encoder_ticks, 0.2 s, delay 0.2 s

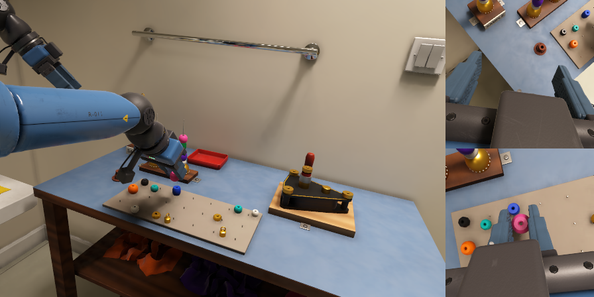R joints -1 -17 98 -2 -41 3, 459 -216 92, 65 -2 -76, -3 -100 0, 24. L joints 1 -11 119 28 -80 -43, 464 120 239, 45 -45 -77, -70 -71 0, 94. Torso joints 823. Camera -67 -547 399, 86 35 -36, 41 -91 10
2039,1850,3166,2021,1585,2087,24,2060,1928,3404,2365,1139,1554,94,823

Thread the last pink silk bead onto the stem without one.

1916,1937,3207,1944,1447,2211,0,2060,1929,3404,2365,1139,1554,94,823
